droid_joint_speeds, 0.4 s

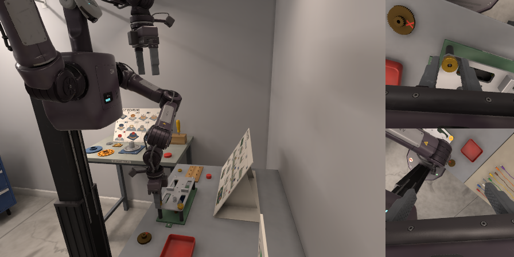R joints 170 31 -121 117 -81 65 125, 334 -139 606, 0 0 -100, 59 -81 0, 110. L joints 64 -5 -106 82 -73 -24 1, 305 -96 88, 0 0 -100, -7 100 0, 32. Torso joints 937. Base. Camera 520 -807 622, -8 95 -30, 100 7 -5

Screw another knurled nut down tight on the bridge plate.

[0.01, 0.00, 0.00, -0.01, -0.01, 0.01, -0.01, 0.00, -0.02, -0.01, 0.03, -0.03, -0.04, -0.01, 2.07, 0.71, -0.003, 0.000, 0.000, 0.000]
